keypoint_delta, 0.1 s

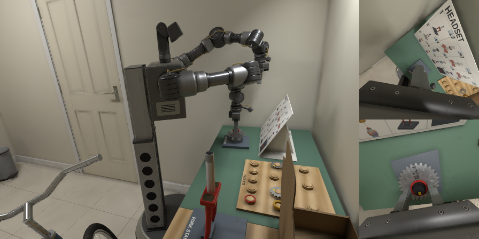R 313 527 1232, 0 100 0, -29 0 -96, 42. L 488 266 1348, 0 100 0, 35 0 -94, 0. Base. Camera 1390, -3 33 94, 100 8 0

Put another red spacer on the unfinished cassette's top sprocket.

R500506500497500489504500511 L500500500 B500500500
